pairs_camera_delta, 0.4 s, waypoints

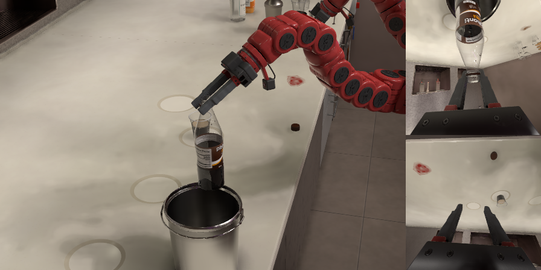R 341 -323 2024, -49 62 61, -40 47 -79, 52. L -5 -65 1324, -73 68 -2, 42 42 -80, 26. Camera 1028, -5 -87 -49

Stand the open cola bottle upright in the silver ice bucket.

R: position x=+0 y=+0 z=+0 | L: position x=+5 y=+11 z=-20 rotation rx=+0.0 ry=-1.1 rz=-0.1 grip=-3
